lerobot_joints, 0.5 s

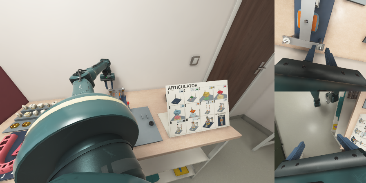R joints 137 36 -105 99 -51 98 -119, 389 -148 372, 0 0 -100, 0 100 0, 110. L joints -47 85 54 41 82 -92 18, 213 790 119, 0 0 -100, -94 33 0, 32. Torso joints 422. Base. Head 60 32. Camera 74 78 512, 42 73 -53, 86 -50 0
{"right_j1.pos": 137.1, "right_j2.pos": 36.5, "right_j3.pos": -105.2, "right_j4.pos": 99.4, "right_j5.pos": -51.1, "right_j6.pos": 98.2, "right_j7.pos": -119.3, "right_grip.pos": 100, "left_j1.pos": -47.3, "left_j2.pos": 84.7, "left_j3.pos": 54.3, "left_j4.pos": 41.4, "left_j5.pos": 82.3, "left_j6.pos": -91.9, "left_j7.pos": 17.9, "left_grip.pos": 30, "t1.pos": 422.3, "forward.pos": 0.0, "left.pos": 0.0, "turn_left.pos": 0.0, "pan.pos": 59.8, "tilt.pos": 32.3}

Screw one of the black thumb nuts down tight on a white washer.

{"right_j1.pos": 137.1, "right_j2.pos": 36.5, "right_j3.pos": -105.2, "right_j4.pos": 99.4, "right_j5.pos": -51.1, "right_j6.pos": 98.2, "right_j7.pos": -119.4, "right_grip.pos": 100, "left_j1.pos": -43.2, "left_j2.pos": 68.3, "left_j3.pos": 71.0, "left_j4.pos": 73.9, "left_j5.pos": 66.7, "left_j6.pos": -109.6, "left_j7.pos": 34.1, "left_grip.pos": 40, "t1.pos": 422.3, "forward.pos": -0.2, "left.pos": 0.1, "turn_left.pos": 0.0, "pan.pos": 59.7, "tilt.pos": 32.3}
